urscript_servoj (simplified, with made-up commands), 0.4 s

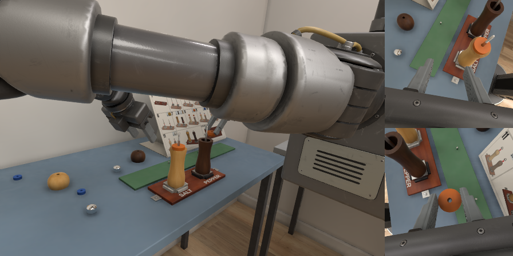R joints 103 39 -114 108 -32 15 -102, 529 -109 130, 5 64 -77, 100 -7 0, 38. L joints 101 64 -97 119 -51 17 -102, 488 247 182, 17 -62 -76, -96 -27 0, 52. Torso joints 730. Camera -19 605 392, 65 -71 -28, -72 -69 9
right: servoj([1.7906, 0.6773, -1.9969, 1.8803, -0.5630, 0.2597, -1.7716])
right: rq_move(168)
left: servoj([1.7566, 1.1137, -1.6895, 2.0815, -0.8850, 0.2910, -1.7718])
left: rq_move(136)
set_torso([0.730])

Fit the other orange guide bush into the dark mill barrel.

right: servoj([1.8927, 0.6067, -1.9130, 2.0678, -0.6020, 0.1678, -1.5210])
right: rq_move(191)
left: servoj([1.7256, 1.1437, -1.7502, 1.9262, -0.8238, 0.1663, -1.7002])
set_torso([0.729])
